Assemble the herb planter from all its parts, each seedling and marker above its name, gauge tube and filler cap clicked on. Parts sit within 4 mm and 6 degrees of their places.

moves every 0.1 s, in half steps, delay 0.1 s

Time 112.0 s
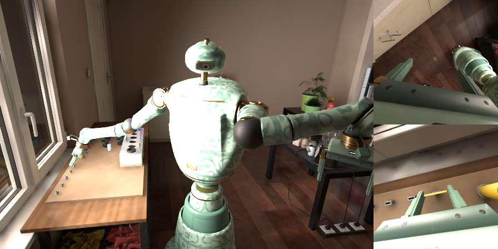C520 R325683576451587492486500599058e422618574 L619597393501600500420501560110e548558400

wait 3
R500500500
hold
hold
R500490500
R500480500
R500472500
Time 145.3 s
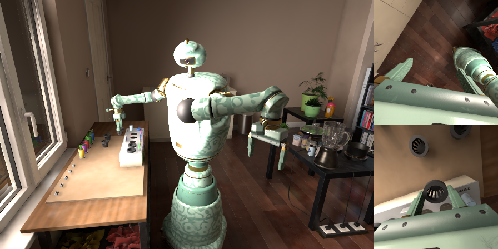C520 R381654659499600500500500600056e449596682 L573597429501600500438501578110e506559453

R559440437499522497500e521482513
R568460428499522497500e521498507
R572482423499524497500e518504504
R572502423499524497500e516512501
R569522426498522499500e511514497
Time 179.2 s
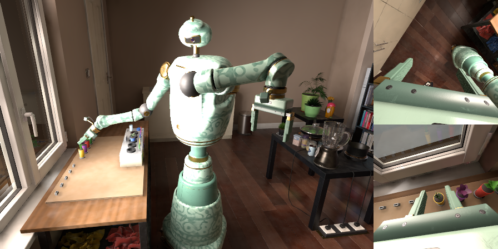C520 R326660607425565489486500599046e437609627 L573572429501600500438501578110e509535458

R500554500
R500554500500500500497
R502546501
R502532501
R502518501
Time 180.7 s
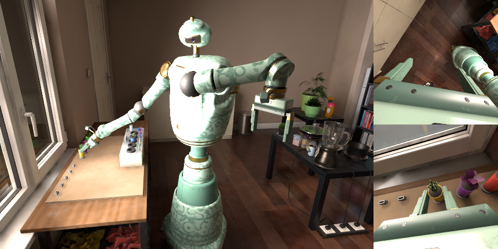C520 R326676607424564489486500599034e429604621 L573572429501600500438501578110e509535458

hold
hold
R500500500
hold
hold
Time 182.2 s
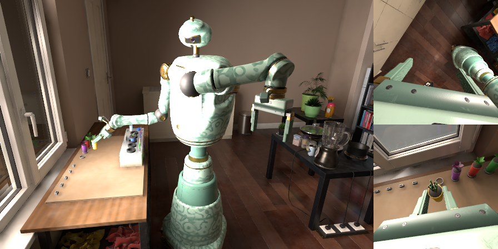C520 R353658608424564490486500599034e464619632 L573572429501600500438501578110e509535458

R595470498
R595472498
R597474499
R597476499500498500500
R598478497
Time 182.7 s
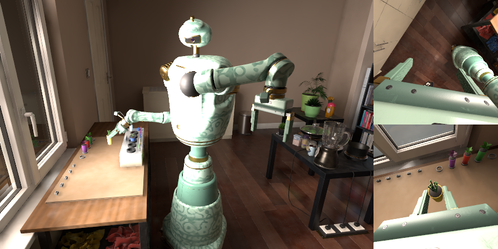C520 R379650608424564490486499599034e490618634 L573572429501600500438501578110e509535458

R598482497
R599486499e595458512
R595492498e587450523
R577506498e570456517
R551518498e544468513
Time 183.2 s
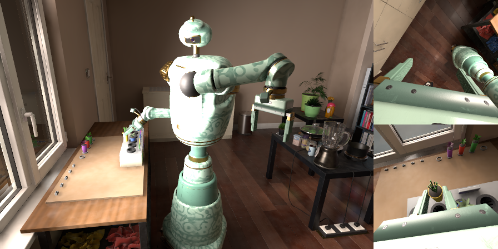C520 R406644609424564490486499599034e516609637 L573572429501600500438501578110e509535458

R526514498
R509506499
hold
R500500500498500499500
hold
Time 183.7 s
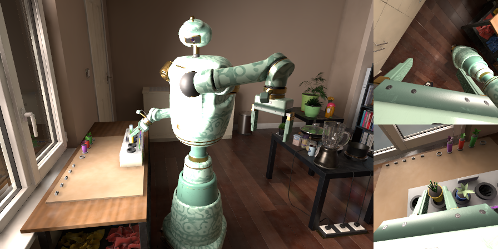C520 R413647608424564489486499599034e522604639 L573572429501600500438501578110e509535458

hold
R500518500503500492500
R501538498504500489500
R501552498503500491500
R501556498
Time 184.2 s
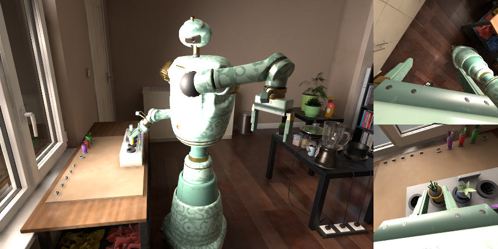C520 R413651608427568490486499599034e520606638 L573572429501600500438501578110e509535458

R500546500
R502530501500500500528
R502514501
hold
hold
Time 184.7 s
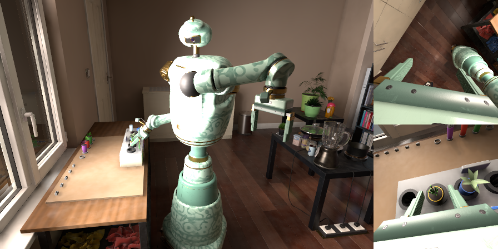C520 R413662608428569490486499599062e519607637 L573572429501600500438501578110e509535458

hold
hold
hold
hold
R499476502
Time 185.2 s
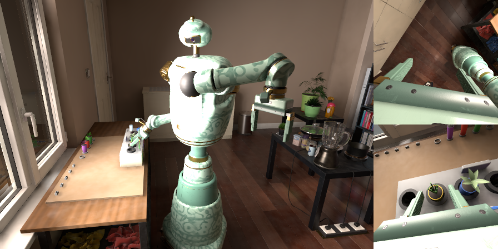C520 R413662608428569490486499599062e519607637 L573572429501600500438501578110e509535458

R499450502
R500432500
R494426500
R466438508499498502500
R436456515499494502500
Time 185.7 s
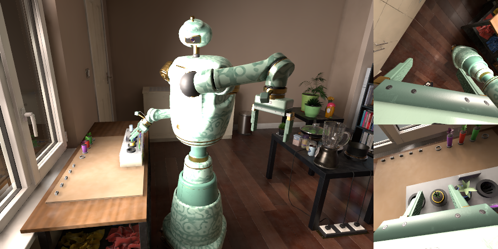C520 R413648608428569490486499599062e520606638 L573572429501600500438501578110e509535458

R414470518499492502500
R405478519497492501500
R405482521499492502500e397516544
R405484521499492502497e398506540
R405486521499492502500e402498535
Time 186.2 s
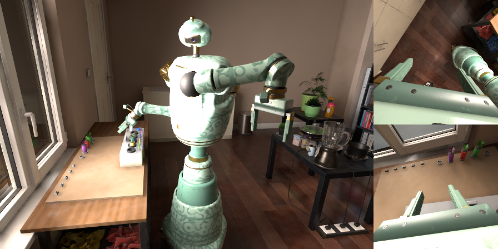C520 R390640613428568485479499598062e496613648 L573572429501600500438501578110e509535458

R405488521499492502500e406492530
R405490521499492504500e407488526
R403490520499492504497e410482523
R403490520499492502500
R405492521499492502500
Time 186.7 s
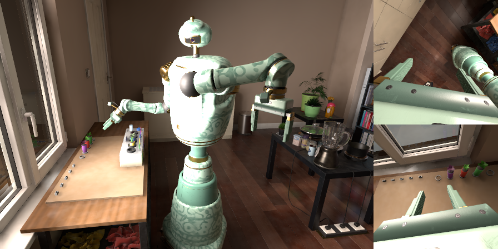C520 R363637618428566478471500596056e469610656 L573572429501600500438501578110e509535458

R405494521499492502500
R405496519499492502500
R405496519499492502500
R407496520499492502500
R422498519499494502500
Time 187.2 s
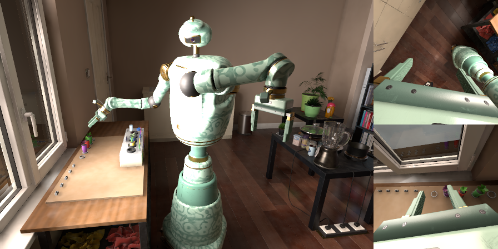C520 R336635623429565472464501593056e445601658 L573572429501600500438501578110e509535458

R442500515499496502500
R473502506
R493502502
hold
hold
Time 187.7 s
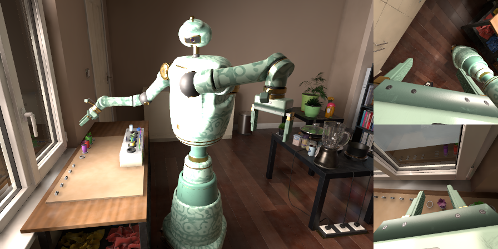C520 R323635626430564469461501592056e433595654 L573572429501600500438501578110e509535458

hold
hold
R503504499 L500504500
R502516501e498510506 L500516500e499516497
R500532500e496520513 L500530500e497532495
R500546500e495528515 L500542500e496544492
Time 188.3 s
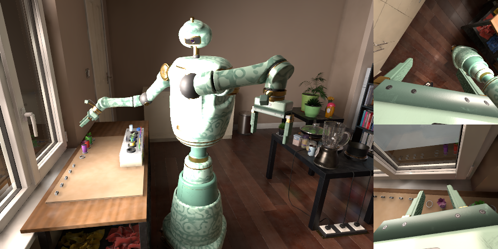C520 R323638626430564469461501592056e433596654 L573575429501600500438501578110e509537458

R500552500e496530511 L500550500e494550492
R500544500502498501500e495530509 L500546500e496544492
R502540501e495530509 L500540500e496540492
R500538500500500500500e496528511 L500536500e496538492
R500538500e496530511 L502538501e497538491
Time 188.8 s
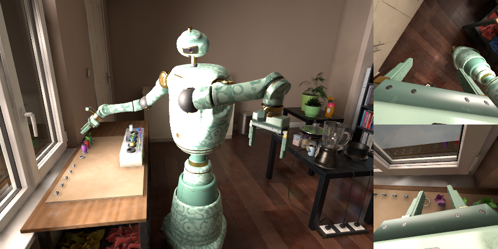C520 R323651626430564470460500592056e432604657 L573587429501600500438501578110e508549456

R500538500e496530511 L502540501e495540490
R500536500e496526513 L502540501e495538490
R500530500e494520517 L502530501e497530491
R500514500e494506517 L501514503e498516493
R502500501e498496512 Le499504497
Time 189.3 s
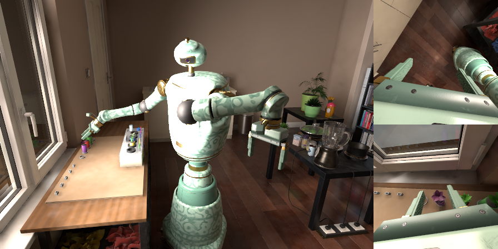C520 R323660625430565470460500592056e431611661 L573597429501600500438501578110e507559453

R502496501e499496504 L502500501
hold
hold
R500504500
R502524501
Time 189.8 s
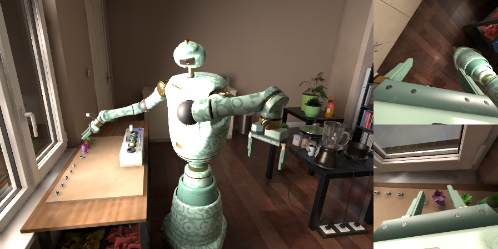C520 R323660625430564470460500592056e430611662 L573597429501600500438501578110e507560453

R504546501499500502497
R501558503
R499558502500500500497
R500548500
R502536501
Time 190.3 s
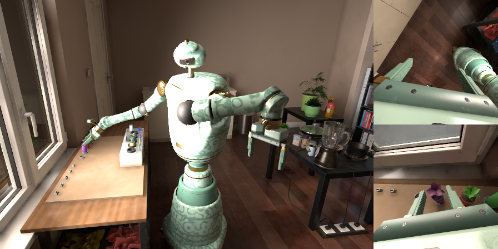C520 R323673626430564469460500592050e430616658 L573597429501600500438501578110e507560453

R502518501
hold
hold
R500500500500500500497
hold
R502500501500500500497
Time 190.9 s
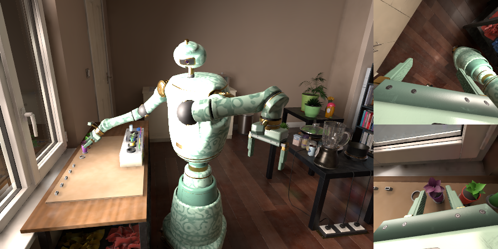C520 R323676625430564469460500592047e429618655 L573597429501600500438501578110e507560453

hold
R499498502500500500497
hold
R500498500500500500497
hold
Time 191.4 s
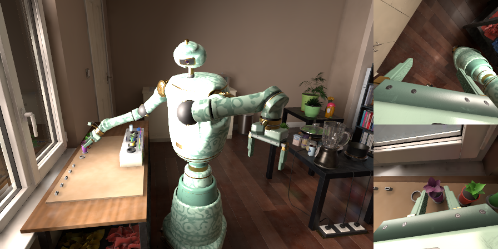C520 R323676626430564469460500592041e429617655 L573597429501600500438501578110e507560453

R502500501500500500497
hold
R500500500500500500497
hold
hold
